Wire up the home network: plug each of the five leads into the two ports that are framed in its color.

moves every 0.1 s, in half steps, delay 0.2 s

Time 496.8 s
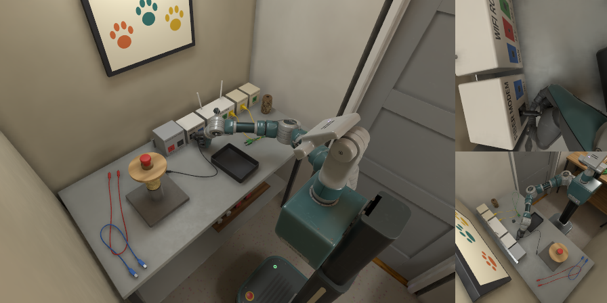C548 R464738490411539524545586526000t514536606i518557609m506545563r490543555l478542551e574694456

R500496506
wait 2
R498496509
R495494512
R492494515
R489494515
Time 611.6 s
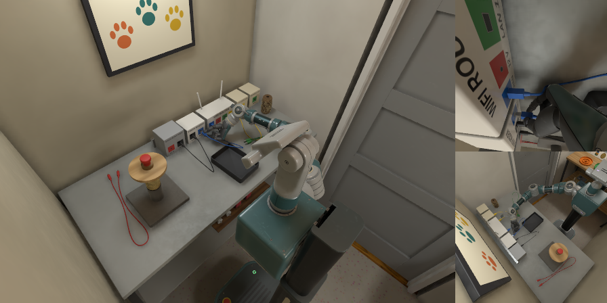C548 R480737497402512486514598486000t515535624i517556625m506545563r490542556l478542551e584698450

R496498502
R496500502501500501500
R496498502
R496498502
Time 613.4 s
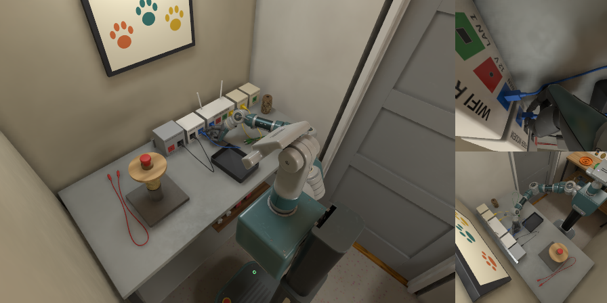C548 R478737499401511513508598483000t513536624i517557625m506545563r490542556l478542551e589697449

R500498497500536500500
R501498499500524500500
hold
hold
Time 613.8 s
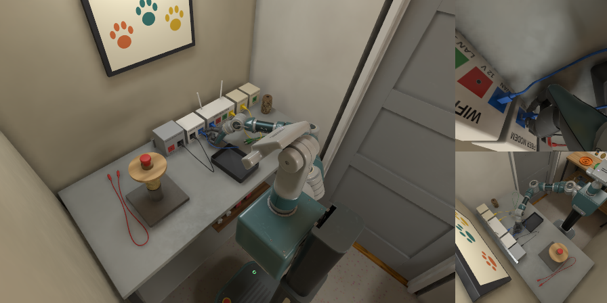C548 R478737499407511536504598482000t512536623i517557625m506545563r490542556l478542551e592695449

hold
R500498503t507534484i506466481r500501500
R497498506t509541476i508459473
R496498507t510542476i509459472
R493496510i509458472
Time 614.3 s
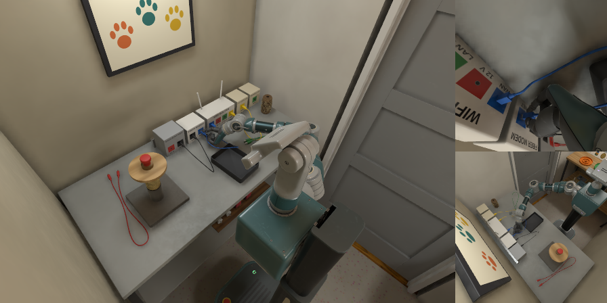C548 R478737499408511537504598481000t511536623i517556625m506545563r490543556l478542551e592694449

R492496512t510541476
R489496512
R488498513
R487498515
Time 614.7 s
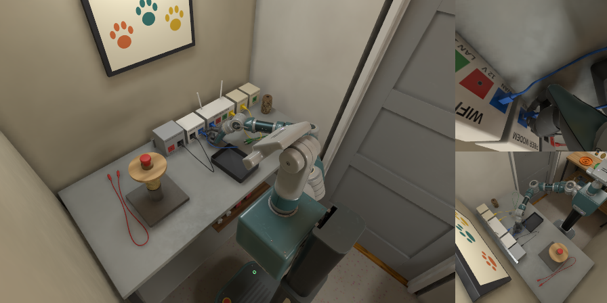C548 R478737500408511537504598481000t510539623i516558626m506545563r490543556l478542551e591694449

R484498515
R482498516
R480498517i510455470
R477498520
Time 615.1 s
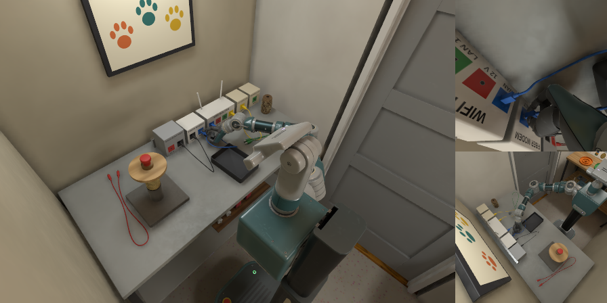C548 R478737501408511537504598481000t509540622i516559626m506545563r490543556l478542551e590695450

R477498520
R496504502500500500500 B500500500
R496504499
R492504500503502500500
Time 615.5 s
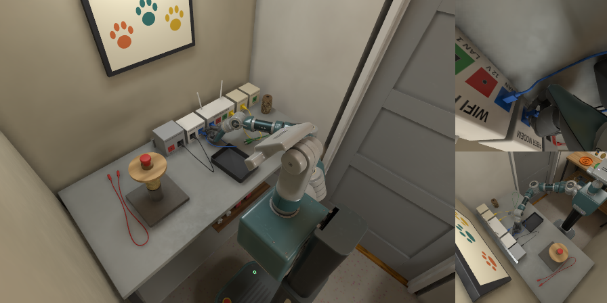C548 R478736501408512537505598480000t508543621i516561626m506545563r490543556l478542551e589695450

hold
hold
hold
R489506498t512536479i510453471
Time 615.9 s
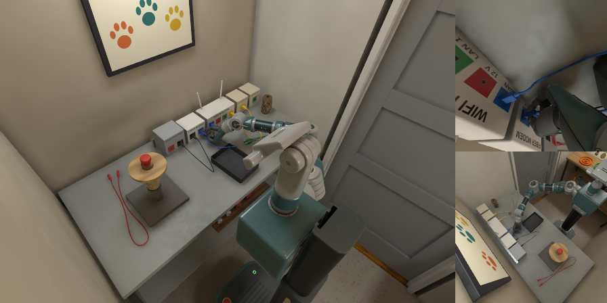C548 R478736501408511537504598481000t509542621i516561626m506545563r490543556l478542551e590695450

R487508494t510527486i507461479m500500502r499499501l501499501
R487510494t508508498i503482493m500499507r500498504l500499503
R487510494t506491503i499500499m500499506r500499506l501497506
Rt506490503i498505500m500499508r500499505l501498507
R491504498504500498500t506491502i498507500r500499504
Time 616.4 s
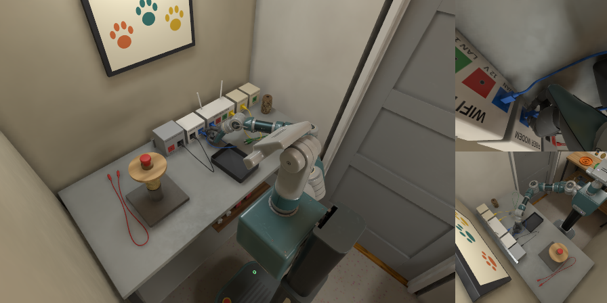C548 R478737501408511538504598481000t509539622i517559626m506544565r490542558l478541552e590695450

R504500490515496495500t505494501m500500505r500500504l500500502
R511498485525490490500t505494501i500502500r500500505l500500501
R516498482530486487500t502498500m499501503r500500505l500500501
R519496479533486487500t499501499i500499500
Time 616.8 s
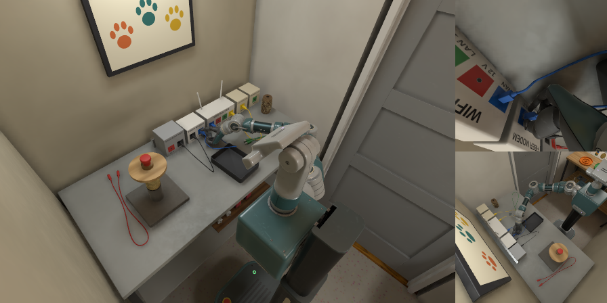C548 R477738500408511537506599486009t515530625i515564625m507543573r490540563l479539559e590695450

R520496481533486487500t498502499m499500500r500499500
R516498482529486489500t498502500m500500499r500500498
R509498490519492493500
hold
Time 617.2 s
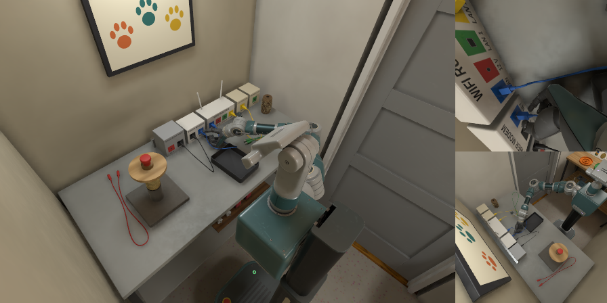C548 R480737496405512529516598510011t516529624i515564625m506544575r490540568l479539560e595693449

hold
R500500497
hold
hold
hold
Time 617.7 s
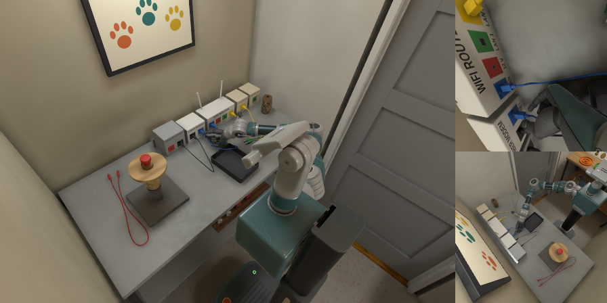C548 R481737495404513527518597519009t515530625i515564625m506544574r490540566l479539560e596693448

R501500496
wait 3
R497500497
R496502499t500503500i500498500
Rt500505500i500496500
Rt500505500
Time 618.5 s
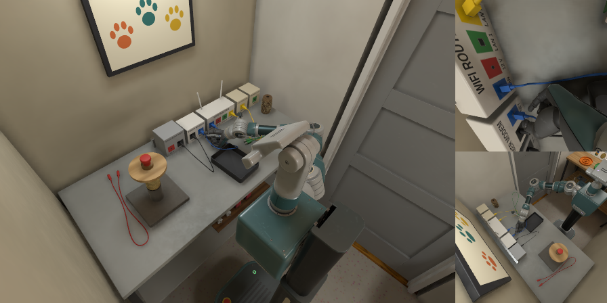C548 R481738495404513527518597519009t515530625i515564625m506544574r490540566l479539560e596693448

R498498496t500505500i501496500
Rt500505500i501496500
Rt500500499i501496500
Rt500499499i500496500
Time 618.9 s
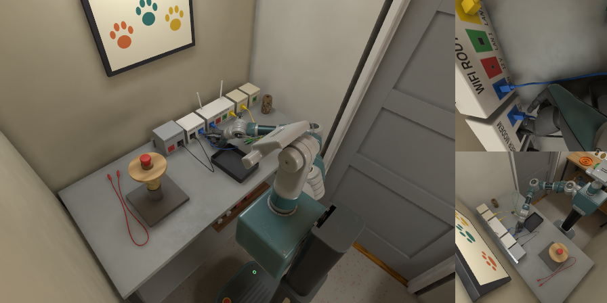C548 R481738495404513527518597519003t515534625i516560625m506544574r490540566l479539560e596693448

Ri500496500
Ri500496500
Ri500496500
Rt500508498i501493497m500500499r500500499l500500499
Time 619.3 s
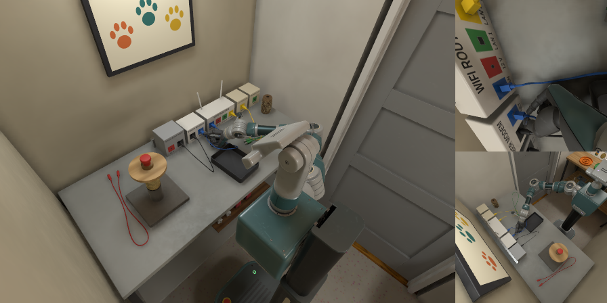C548 R481738495404513527518597518001t515534624i516555625m506544574r490540566l479539560e596693448

Rt501516495i503486493m500500497r500500497l500500497
Rt502523492i504480490l501500497
Rm500500497r500500497
Rm500500497r500500497l501501498
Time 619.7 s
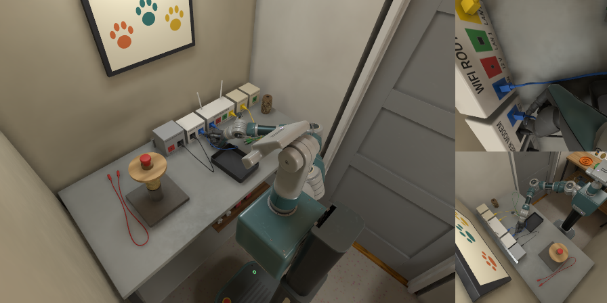C548 R481738495404513527518597518000t516535624i517552625m506544573r490540565l478539559e596693448

Rm500500497l501500498
Rm500500497r500500497l500500498
Rm500500497r500500497l500500498
R499498499
R496496502m500500497r500501497l500501498
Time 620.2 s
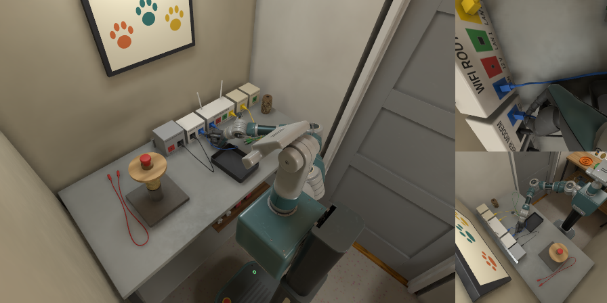C548 R481738495404513527518597518000t515536624i517552625m506544568r490540560l479539555e596693448

R496496504
R495494506m500500497l500501498
R493494507m500501498r499501499
R492494509
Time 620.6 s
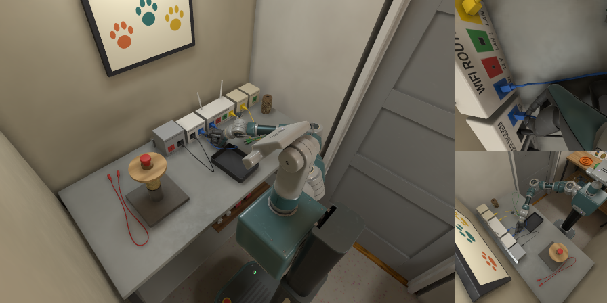C548 R481738495405513527518597518000t514537624i517552625m506544565r491541557l479540552e595693448

R491494510
R488492511r500501499l500501499
R488492511
R486492512
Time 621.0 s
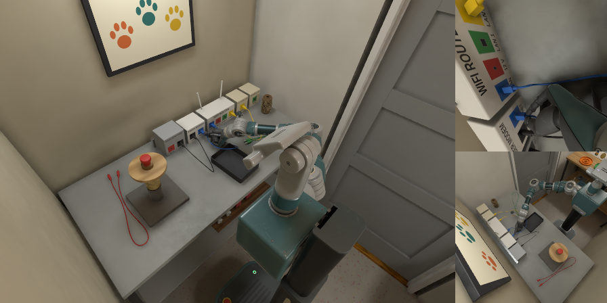C548 R481738496405513527519597518000t513537624i517552625m506545563r490542557l478541551e595693448

hold
hold
R489496506t505519493r500501500
R492498503t504513496i502488495m500500502r500500502l500499501
R493500502t503500499i500503499m500499503r500498506l501499503
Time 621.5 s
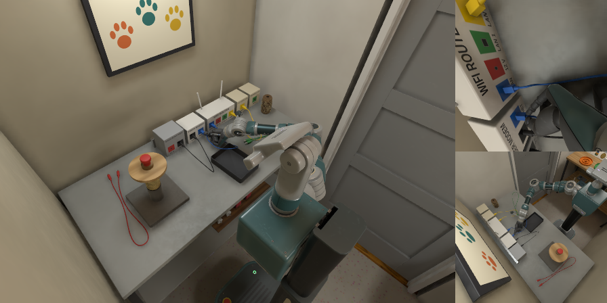C548 R481738497405514526519597518000t512537623i517552625m506545563r490542556l478542550e594693449

R493502499t503491501i499513501m500499509l501498508
Rt502490501i498515501m500499505r500498508l501498505
R499498499499498499500t502490501i498516501m500500503
R513488501489488501500t502493500i499506500m500500502r500500503l500500502
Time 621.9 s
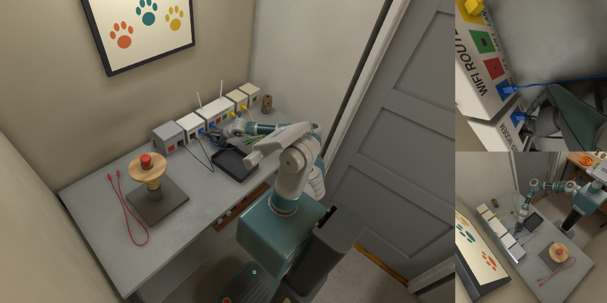C548 R480738497404513527518597518000t514534624i516555624m506544567r490541561l479540554e595694449

R528478501480480504500t501498500i500501500r500500501l500500502
R535468500475474507500t500501500i500498500m500500502
R536462492473472506500m500500502l500500501
R533442487473472506500t499502500m500500502
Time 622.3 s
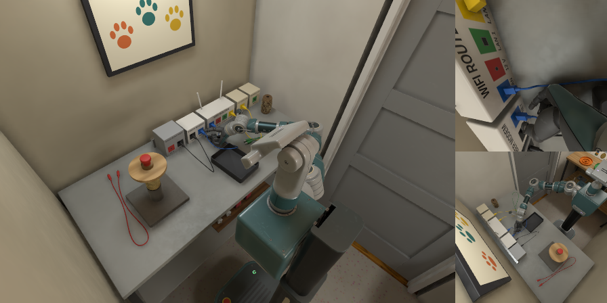C548 R481737497403514521517598514017t516524624i515569625m506544571r490540566l479539558e596691449

R532422486475476507500
R528406496479490511500
R522400509487506515500
R514408518494520516500
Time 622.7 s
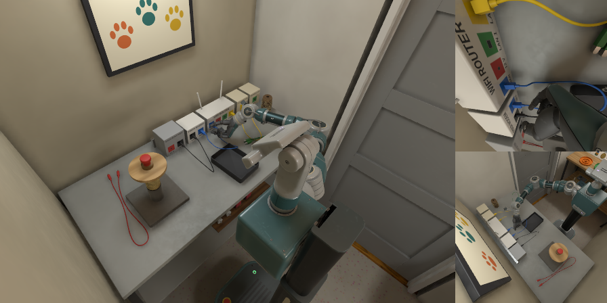C548 R490725495401511498511599495014t515526624i515567625m506544574r490540566l478539559e601689447

R507424519499528516500
R502454513501520511500
hold
hold
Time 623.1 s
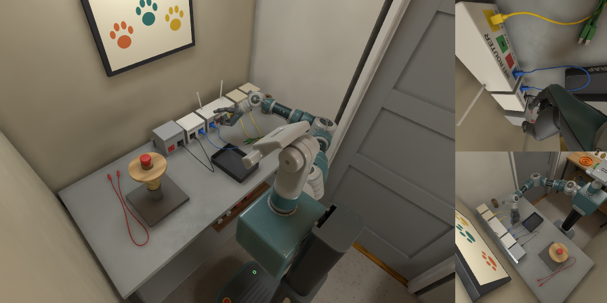C548 R493706499400500510499599488014t515527624i515567625m506544574r490540566l478539559e605684446

hold
hold
R500492497e500488500
R500480497e500476500
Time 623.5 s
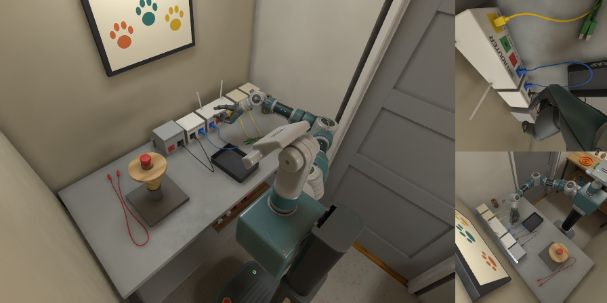C548 R494704500401498513497599488014t515527624i515567625m506544574r490540566l478539559e606684446

R500466497e500466500
R498456496e500460500
R500446497e499456501
R500448497e499458501
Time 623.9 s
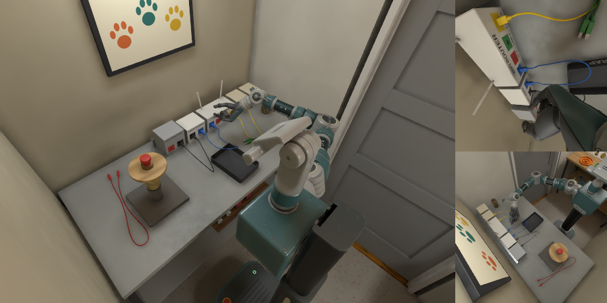C548 R494700500401498513497599488014t515527624i515567625m506544574r490540566l478539559e606679446

R500460497e500466500
R500466497e499470499
R500460497e499464499
R498456496e499456499
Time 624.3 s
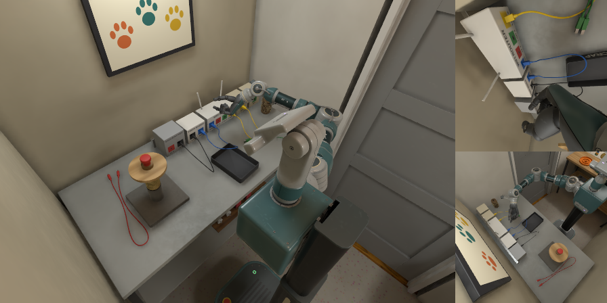C548 R494690500401498513497599489014t515527624i515567625m506544574r490540566l478539559e606671446

R498452496e500454500
R500456494e500460500
R501462496e500466500
R500466497e500466500
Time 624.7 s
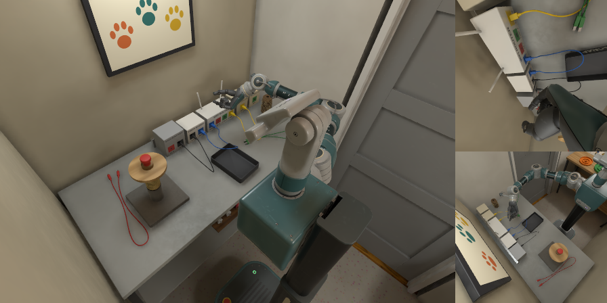C548 R493682500401498513497599488014t515527624i515567625m506544574r490540566l478539559e606662446

R500466497e500468500
R500468497e499470499
R500462497e499464499
R500460497e500458500
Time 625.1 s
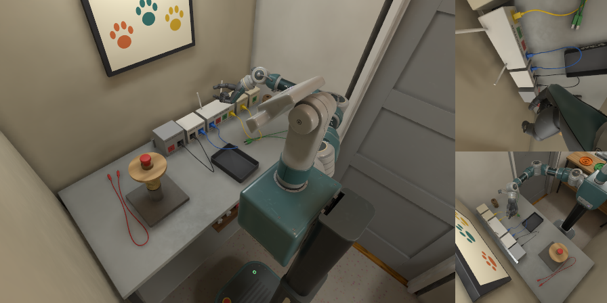C548 R493674500401498513497599489014t515527624i515567625m506544574r490540566l478539559e606654446

R498464496e500464500
R498478496e501474499
Re497490500
hold
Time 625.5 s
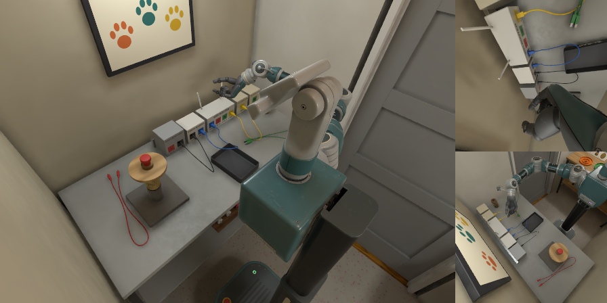C548 R494666500401498513497599489014t515527624i515567625m506544574r490540566l478539559e606646446

R501500496
hold
hold
B498502500
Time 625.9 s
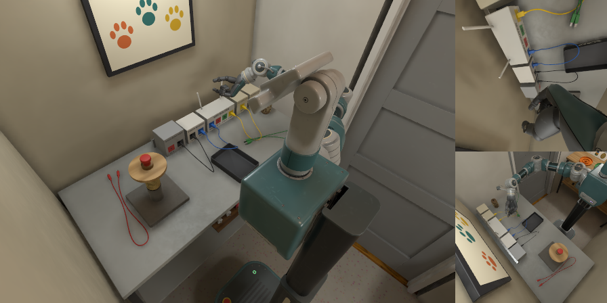C548 R493666500401498512497599488014t515527624i515567625m506544574r490540566l478539559e606645446

B489508501
B477518501
B467526502
B465528501
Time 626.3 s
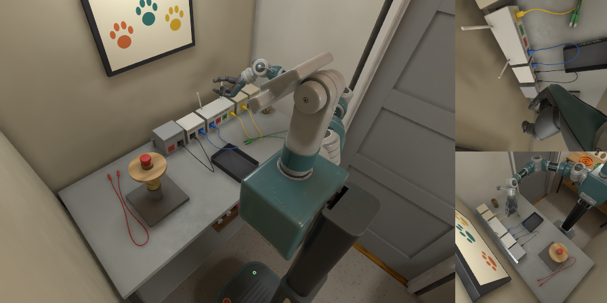C548 R493666499401498512497599488014t515527624i515567625m506544574r490540566l478539559e606644444

B471523501
B484513501
hold
hold
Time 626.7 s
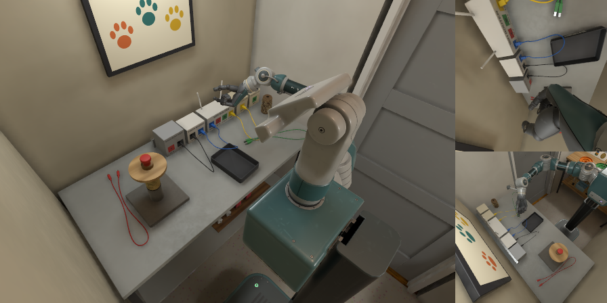C548 R495664479401498512497599489014t515527624i515567625m506544574r490540566l478539559e608644427

hold
hold
hold
hold
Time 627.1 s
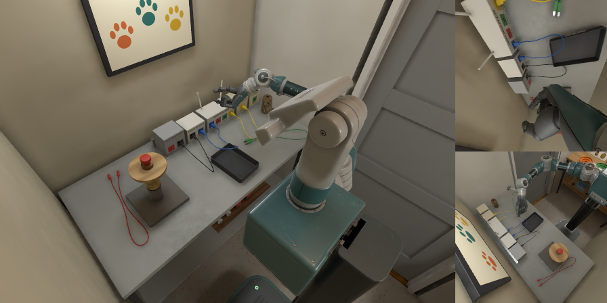C548 R494666481401498512497599488014t515527624i515567625m506544574r490540566l478539559e607645426

hold
hold
hold
hold
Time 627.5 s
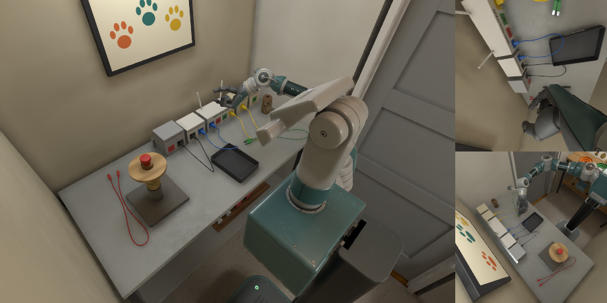C548 R494665479401498512497599489014t515527624i515567625m506544574r490540566l478539559e607644426

R497496494499500501500
R485492489495502506500
R465484479488504513500
R442474466478504521500
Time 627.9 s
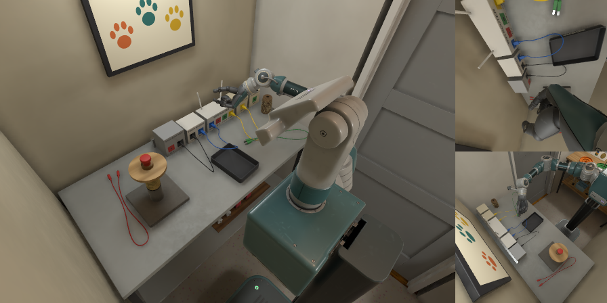C548 R494665480401498512497599488014t515527624i515567625m506544574r490540566l478539559e607645426

R423462454469506528500e467512513
R408454443456508536500e460512515
R398444431442510539500e454514515
R393438421430510541500e441518517
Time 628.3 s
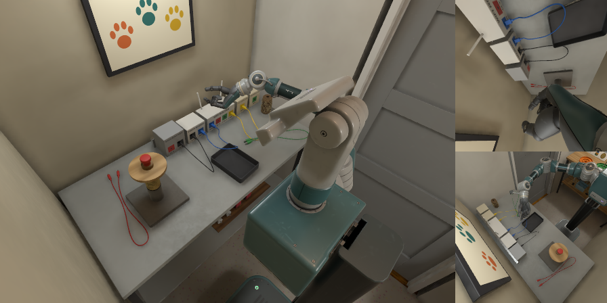C548 R483660474402486517481595474014t515527624i515567625m506544574r490540566l478539559e602647428

R391438412417508541500e436524514
R395440404404506540500e430528512
R400444398394504536500
R406454392385502528500
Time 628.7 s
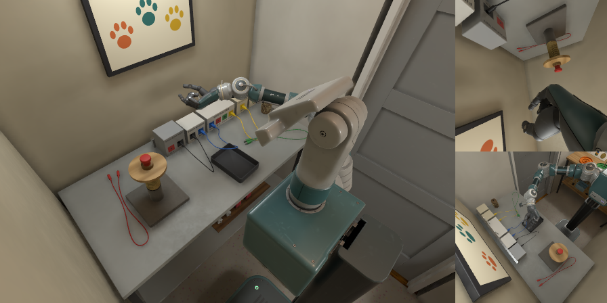C548 R463649462410471533456568441014t515527624i515567625m506544574r490540566l478539559e590650431

R413468388379498520500
R421482379376494511500
R429498373376494503500
R440512367378494494500e410522486
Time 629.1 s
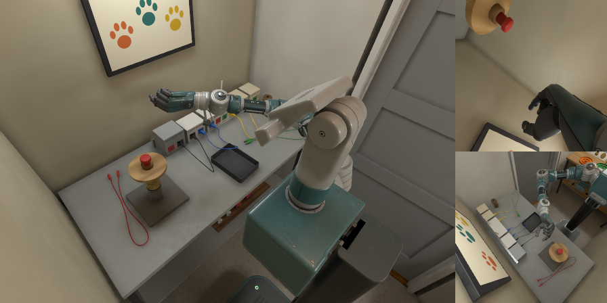C548 R439638439418492556445484418014t515527624i515567625m506544574r490540566l478539559e573653433

R454526361383494486500e416516483
R468534357391494480500e423512481
R481540358403496473500e425508478
R492540363415498469500e434508478
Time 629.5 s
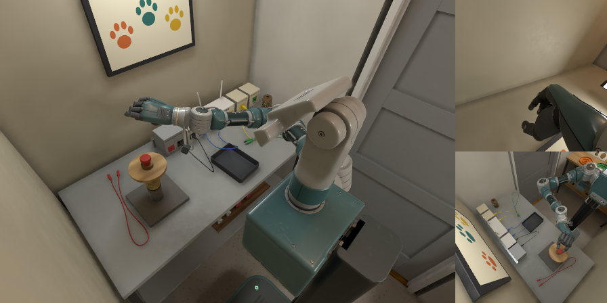C548 R426643410417540538446426460014t515527624i515567625m506544574r490540566l478539559e554658430

R504538371425498467500e439504477
R513536385438500467500e447500478
R518532403452500470500e457500479
R519526420465500473500e464496483
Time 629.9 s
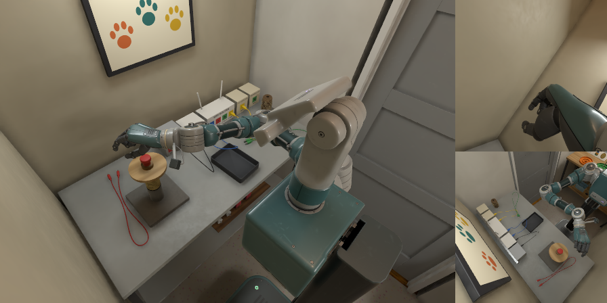C548 R424653380429570499430429510014t515527624i515567625m506544574r490540566l478539559e539660425

R517522440474500479500e474498487
R512514460484500485500e484502491
R506506478493500493500e491498495
Re499494501
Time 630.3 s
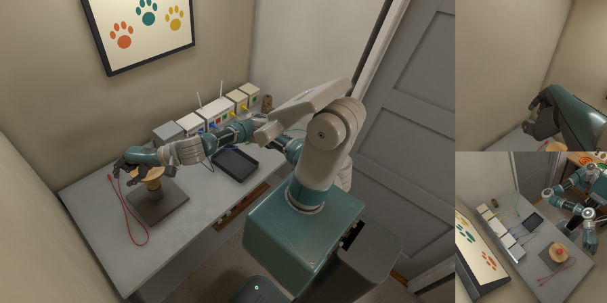C548 R428659362443579478419449529014t515527624i515567625m506544574r490540566l478539559e531660421

hold
hold
hold
R490532488497510492500t500505500i500495500
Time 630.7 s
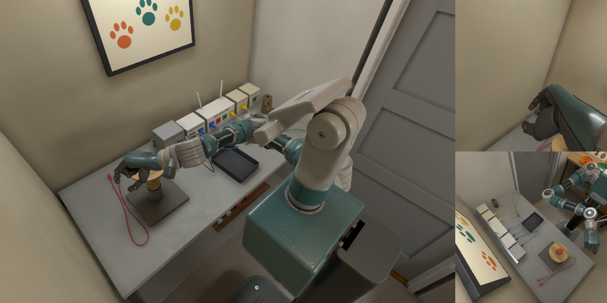C548 R429660360445580475417453531014t515527624i515567625m506544574r490540566l478539559e530659421

R481566480494520483500
R479588475491526481500t500505500i500494500
R486592479489530482500t500505500i501494500
R497596486489532485500t500504500i501494500e483552460
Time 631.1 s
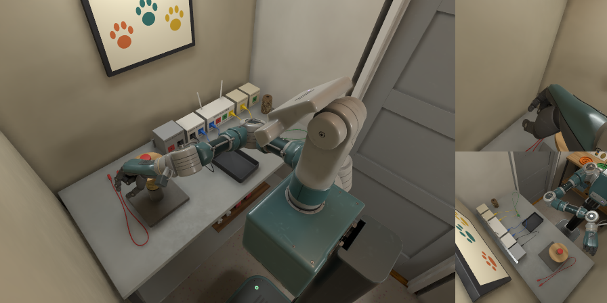C548 R427669357449583477417460540008t515531624i515563626m506544574r490540566l478539559e527663418

R502598491491532486500t500504500i501494500e490552461
R507596495492534488500t500505500i500494500e495552461
R507594498491534489500t500505500i501494500e498550460
R503586500490534491500t500505500
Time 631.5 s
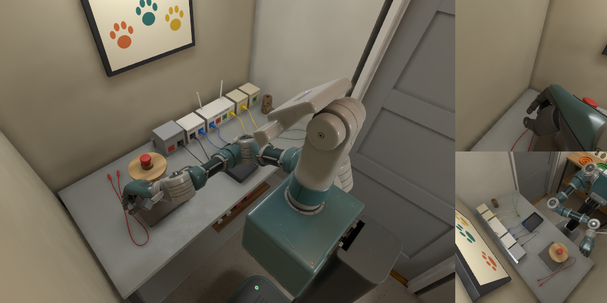C548 R427690355454587482425473561000t515535624i516556626m506544574r490540566l478539559e522674409

R497582503488532489500t500505500i501497499
R492574506487532488500t500504499i500495498
R488570508487530488500t501510496i502488496m500500498r500501498l501500499e490526461
R486572509485530489500t501504498i501494498m500500497r500500497l501500497e490522464
